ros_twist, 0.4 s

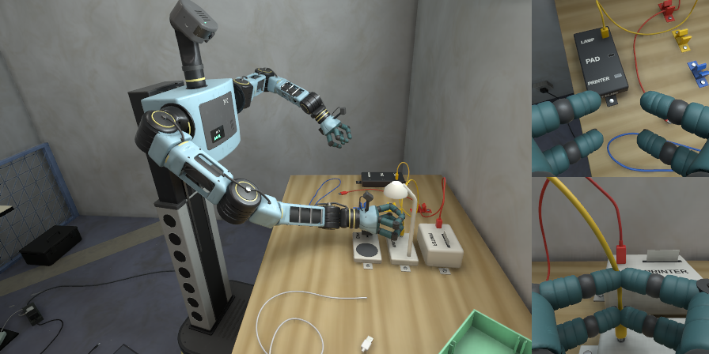R 686 -7 76, 98 18 -3, 18 -98 0, 0, tips 19 -5 109, 19 6 109, -19 6 109, -19 -6 109. L 461 346 170, 67 -9 -74, -13 -99 1, 27, tips 19 22 109, 19 -22 109, -19 -22 109, -19 22 109. Base. Camera 645 -829 617, -39 82 -43, 92 38 -11

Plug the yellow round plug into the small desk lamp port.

right_twist: {linear: {x: -0.001, y: -0.001, z: -0.019}, angular: {x: 0.00, y: 0.00, z: 0.00}}
right_gripper: {position: 0.000}
right_thumb: {thumb_x: 0.000, thumb_y: 0.012, thumb_z: -0.014}
right_index: {index_x: 0.000, index_y: -0.015, index_z: -0.018}
right_middle: {middle_x: 0.000, middle_y: -0.015, middle_z: -0.018}
right_ring: {ring_x: 0.000, ring_y: 0.016, ring_z: -0.018}
left_twist: {linear: {x: 0.000, y: 0.000, z: 0.000}, angular: {x: 0.00, y: 0.00, z: 0.00}}
left_gripper: {position: 0.028}
left_thumb: {thumb_x: 0.000, thumb_y: 0.000, thumb_z: 0.000}
left_index: {index_x: 0.000, index_y: 0.000, index_z: 0.000}
left_middle: {middle_x: 0.000, middle_y: 0.000, middle_z: 0.000}
left_ring: {ring_x: 0.000, ring_y: 0.000, ring_z: 0.000}
cmd_vel: {linear: {x: 0.000, y: 0.000}, angular: {z: 0.000}}
